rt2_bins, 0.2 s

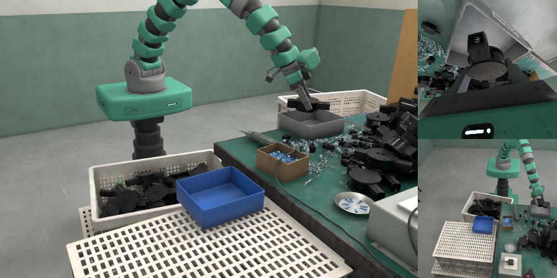R 634 376 100, 34 37 -87, -74 67 0, 75. Camera 1513 -467 473, -81 43 -40, 46 89 0

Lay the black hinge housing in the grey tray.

0 132 133 115 129 128 124 104
